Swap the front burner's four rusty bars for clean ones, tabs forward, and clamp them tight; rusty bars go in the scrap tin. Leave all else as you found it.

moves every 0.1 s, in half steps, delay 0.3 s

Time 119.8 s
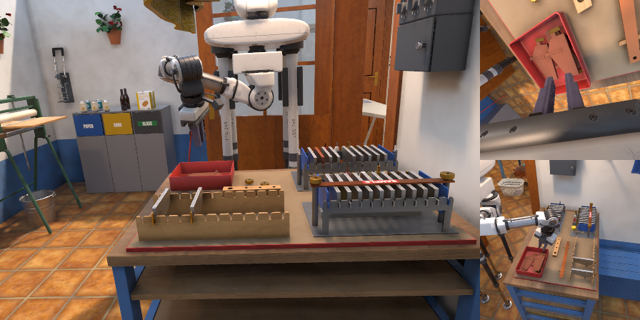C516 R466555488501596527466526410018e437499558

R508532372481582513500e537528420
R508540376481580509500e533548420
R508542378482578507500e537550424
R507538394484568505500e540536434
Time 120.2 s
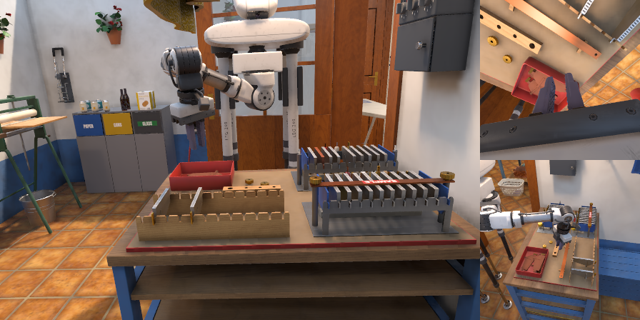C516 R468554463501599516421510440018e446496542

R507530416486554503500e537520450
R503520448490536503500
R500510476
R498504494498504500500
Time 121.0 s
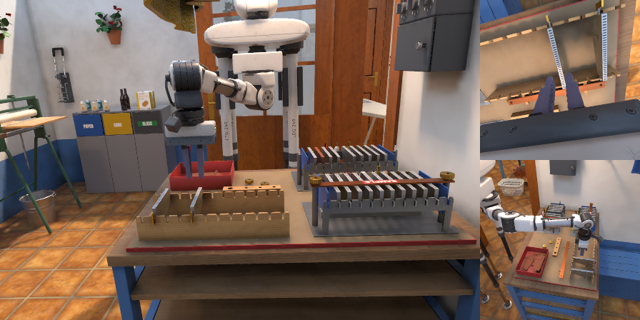C516 R470563433500600500400500504018e458506522

R499562482
R499556488
R500544494
R500536498e500510496
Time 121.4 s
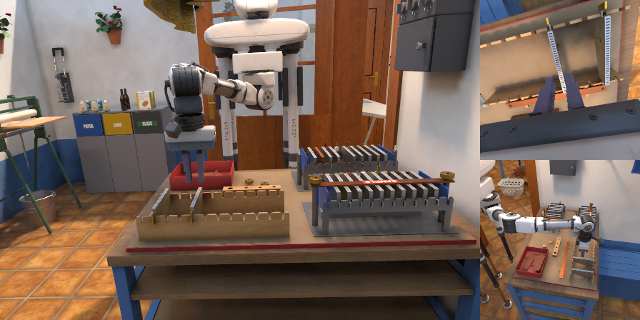C516 R470568431501600500400501504018e458508521

R500522500e498506500
R500508500
hold
R500500500500500500482
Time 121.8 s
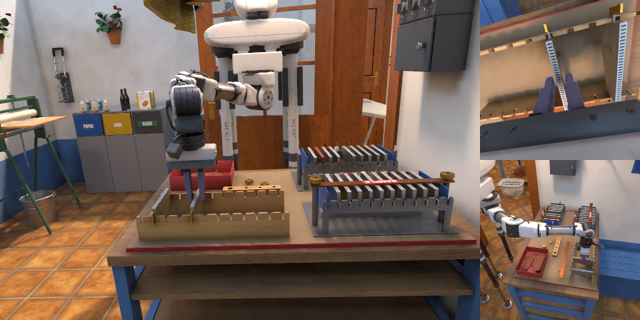C516 R470577430500600500400501504018e458514519

R500500500
hold
hold
hold
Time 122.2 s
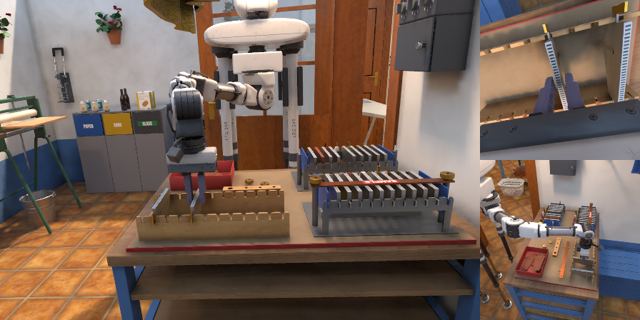C516 R470578430500600500400500504018e458514519

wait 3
R500474500
R500446500
R500414500e512458503
R504402504500498500500e516448503
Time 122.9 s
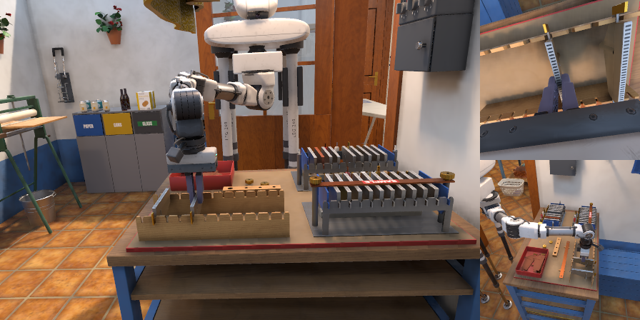C516 R470578430500600500400500504008e458514519

R523398515500480500500
R548410529500460500500
R573436545500438500500
R589460554500424502500e486470527
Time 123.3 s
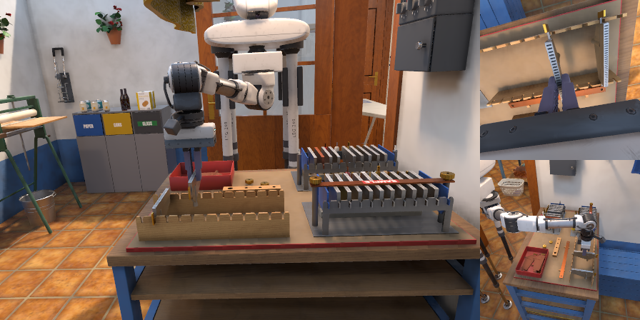C516 R470561430500600500400500502008e460507520

R596476560502418502500e489476523
R598478560502416500500e493480518
R598484560502416498500e495490510
R597486558502416498500e500494504
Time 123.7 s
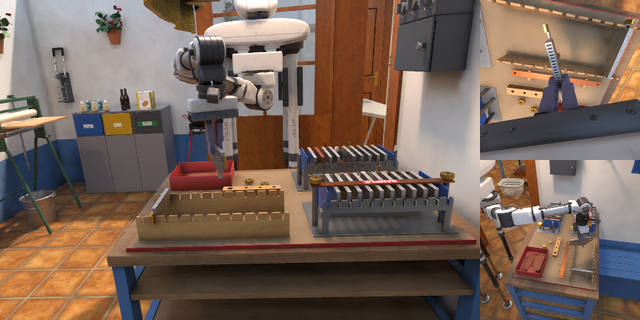C516 R485549439500600499409499459008e458499524

R597492556502416500500e504500498
R597494556500416500500e506502492
R597498556500416500500e509506489
R595500558500418500500e513508483
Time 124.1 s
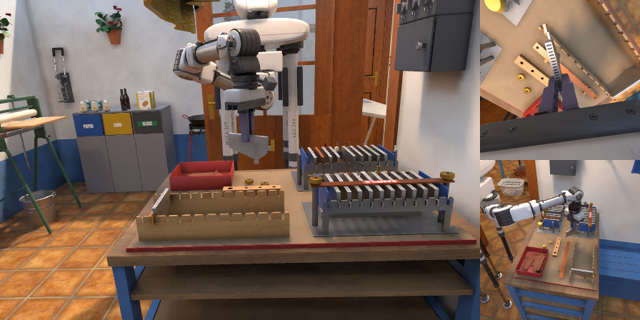C516 R505546451500600500447500415008e457496527

R593502558502418500500e517512477
R593500556502416500500e524510473
R595500556502416500500e530510468
R595500556500416500500e534512466
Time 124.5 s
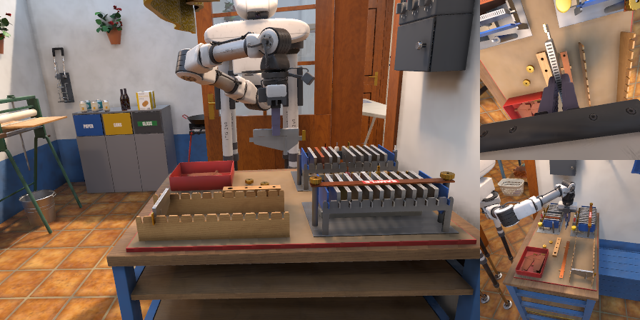C516 R524545462500600499503499400008e459497525

R595500556500418500500e540512462
R595500556500418500500e547512461
R595500556502416500500e553512459
R595500556502416500500e559512460
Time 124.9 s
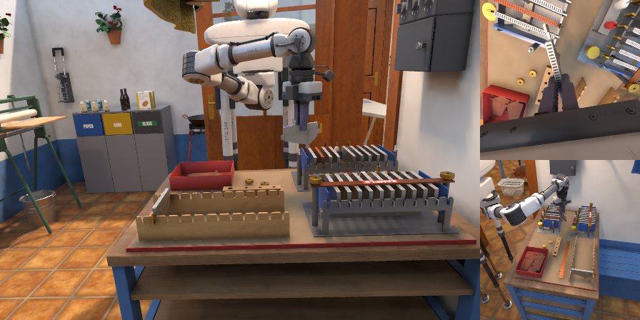C516 R543545473500600499558500418008e465499519

R595504556502418500500e565514460
R591508556500424498500e566512464
R573522545500446498500
R552532531500472500500
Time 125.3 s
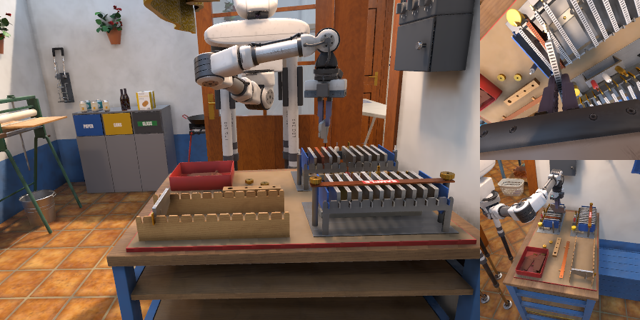C516 R563545485500600500593500464008e476501511

R527528516500490500500
hold
hold
hold
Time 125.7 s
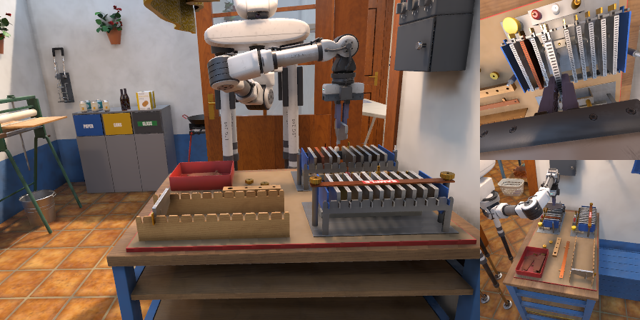C516 R576550493500600500600500496008e487504504

hold
R500526500
R500552500
R498572500e492532494
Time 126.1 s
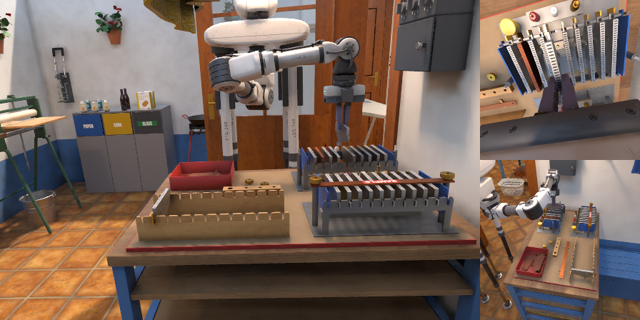C516 R577551493500600500600500497008e488505504

R500570500e496530494
R500560500e494524496
R500546500
R500534500
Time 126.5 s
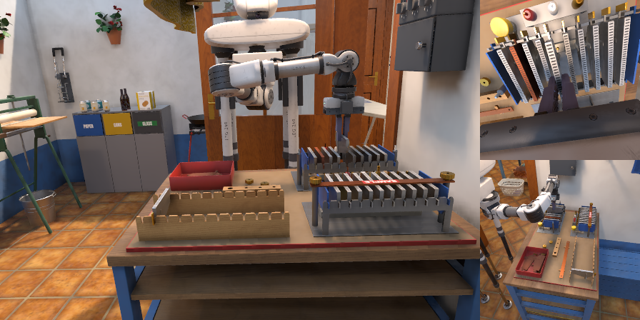C516 R577561493500600500600500496008e487509503

R500528500
R500518500
hold
hold
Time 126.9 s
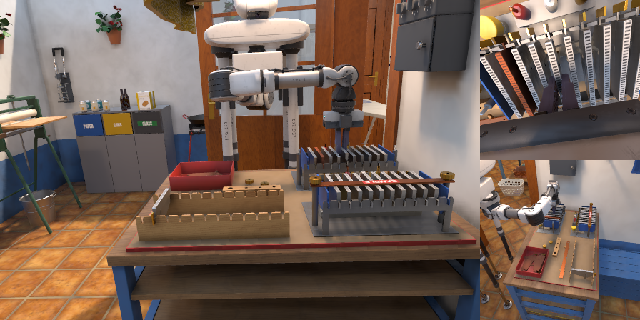C516 R577570493500600500600500496008e487514502

R500500500500500500510
R500500500500500500505
hold
hold
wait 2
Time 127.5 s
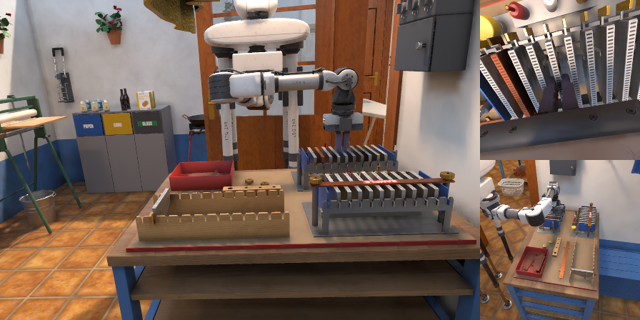C516 R577572493500600500600500496008e487515502

R500496500
R498472500
R490448501
R458446501e461474522
R424464503e430482536
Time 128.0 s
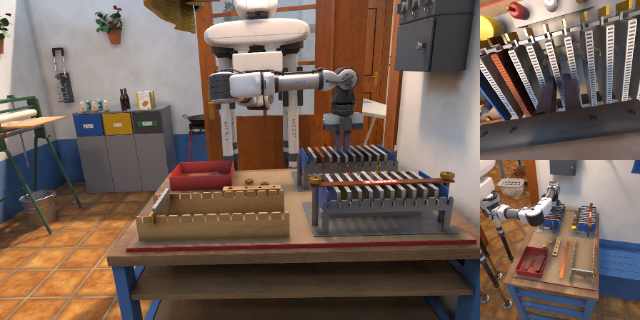C516 R577571493500600500600500496013e487515502

R412484500e421494539
R428494501
R460500501
hold
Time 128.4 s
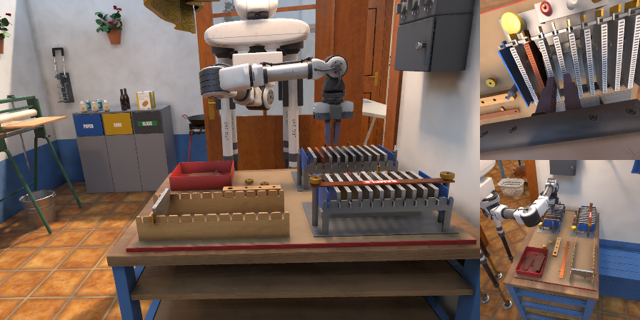C516 R567562493500600500600500496013e480511506

hold
hold
R500514500
R502528500
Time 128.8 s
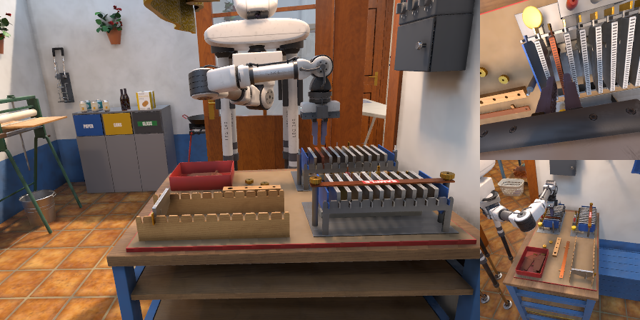C516 R559562494501600500600499496013e471512510

R502534500
R502532498
R500530498
R500528500e498508500
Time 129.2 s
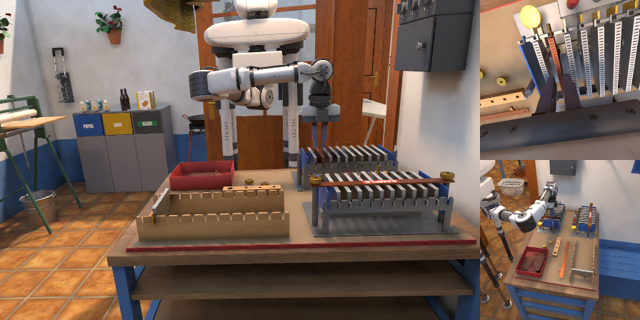C516 R560565494500600500600500496013e471513510

R500518500
R500506500
hold
R500500500500500500487
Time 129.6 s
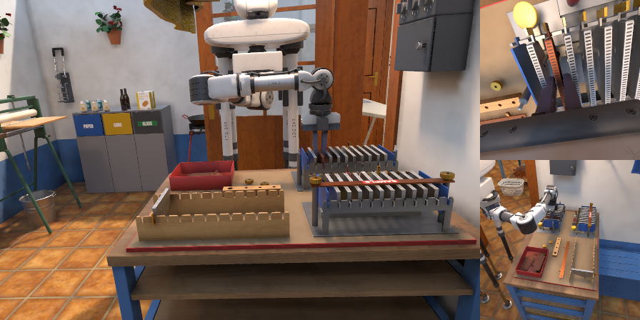C516 R560571494500600500600500496013e471516509

hold
hold
hold
hold
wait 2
